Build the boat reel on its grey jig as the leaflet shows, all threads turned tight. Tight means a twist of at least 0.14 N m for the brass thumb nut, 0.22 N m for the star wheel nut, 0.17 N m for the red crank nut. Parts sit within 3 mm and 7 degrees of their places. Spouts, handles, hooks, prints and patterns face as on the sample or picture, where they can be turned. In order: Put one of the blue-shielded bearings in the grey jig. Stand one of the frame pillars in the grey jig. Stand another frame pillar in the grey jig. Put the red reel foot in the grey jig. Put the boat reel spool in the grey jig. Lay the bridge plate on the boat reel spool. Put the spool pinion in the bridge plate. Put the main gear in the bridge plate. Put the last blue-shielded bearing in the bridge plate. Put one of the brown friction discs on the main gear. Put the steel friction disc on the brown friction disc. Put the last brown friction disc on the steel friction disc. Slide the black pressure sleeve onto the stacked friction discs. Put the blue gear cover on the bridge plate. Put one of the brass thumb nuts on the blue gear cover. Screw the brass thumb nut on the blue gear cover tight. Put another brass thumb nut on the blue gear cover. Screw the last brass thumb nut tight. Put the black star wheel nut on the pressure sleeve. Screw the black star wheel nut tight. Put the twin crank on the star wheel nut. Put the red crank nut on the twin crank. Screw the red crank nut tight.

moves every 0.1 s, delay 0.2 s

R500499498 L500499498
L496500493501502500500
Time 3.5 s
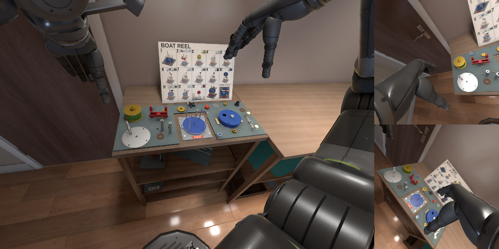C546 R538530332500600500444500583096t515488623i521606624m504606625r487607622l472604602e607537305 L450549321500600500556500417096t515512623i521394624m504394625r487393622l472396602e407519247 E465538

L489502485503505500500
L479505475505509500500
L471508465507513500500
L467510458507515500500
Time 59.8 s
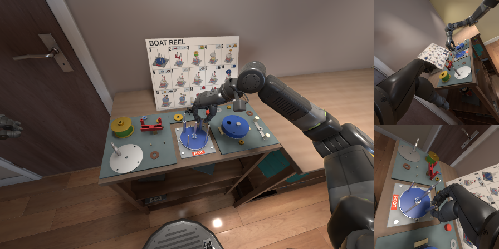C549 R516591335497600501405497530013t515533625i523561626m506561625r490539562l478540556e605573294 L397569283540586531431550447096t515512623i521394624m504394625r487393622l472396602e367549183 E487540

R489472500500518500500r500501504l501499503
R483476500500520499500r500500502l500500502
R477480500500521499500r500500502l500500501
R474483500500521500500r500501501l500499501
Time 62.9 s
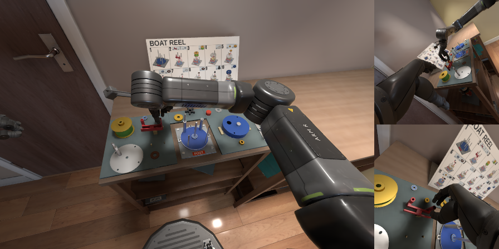C549 R475597337500600500505500600021t515529625i523565626m506565626r490540566l478539560e554558315 L398569283540586531431550447096t515512623i521394624m504394625r487393622l472396602e368549183 E487540

hold
Rt500504500i500496500m500497500
Rt500506500i500494500m500494500
Rt500506500i500494500
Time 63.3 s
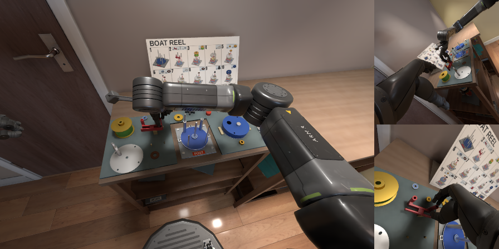C549 R475599337500600500505500600020t515529625i523565626m506565626r490540566l478539560e554558315 L398569283540586531431550447096t515512623i521394624m504394625r487393622l472396602e368549183 E487540

Rt500505500i500494500m500494500
Rt500505500i500494500m500494500
Rt500505500i500494500m500494500
Rt500502499i500495499m500498499
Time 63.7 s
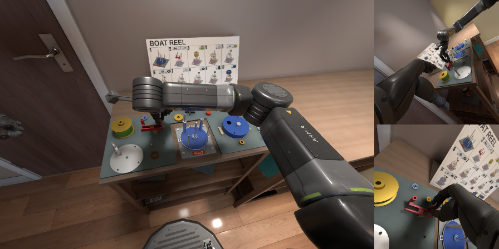C549 R475599337500600500505500600007t515535625i524557626m506558626r490540566l478539560e554558315 L398569283540586531431550447096t515512623i521394624m504394625r487393622l472396602e368549183 E487540

Rt500507497i500497498m500497497r500500499l501500499
Rt501513496i499496498m500495497r500500497l501500497
Rt501512496i499498498
Ri499497499r500500497l501500497
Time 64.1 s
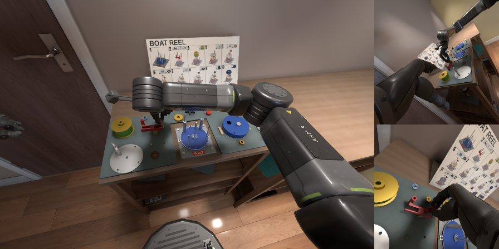C549 R475599337500600500505500600003t515537624i524554625m507557626r490540564l479539558e554558315 L398569283540586531432550447096t515512623i521394624m504394625r487393622l472396602e368549183 E487540

Rt501509497m499494497r500500497l501500497
hold
Rt500508497i499495498r500500497l500500498
Rr499500497l500500498
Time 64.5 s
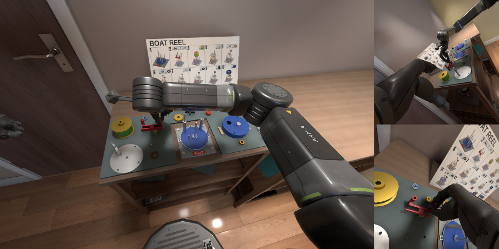C549 R475599337500600500505500600003t516538624i524555625m506557625r491540561l480539555e554558315 L398569283540586531431550447096t515512623i521394624m504394625r487393622l472396602e368549183 E487540

hold
R502496500t500509497i499497499r500501498l500501498
R502490500
R501483500
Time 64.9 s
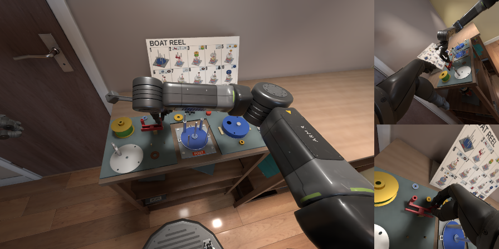C549 R475599337500600500505500600002t515538624i524553625m506556625r490540558l479539553e554558315 L398569283540586531431550447096t515512623i521394624m504394625r487393622l472396602e368549183 E487540

R501477499r499501499l500501499
R505475495499499501500e504480501
R512475488499499502500t501511496i498496498m500494497r499501499e513471500
R521476479499498503500t501512496i498495498m500493497r500501499l500501500e524465498
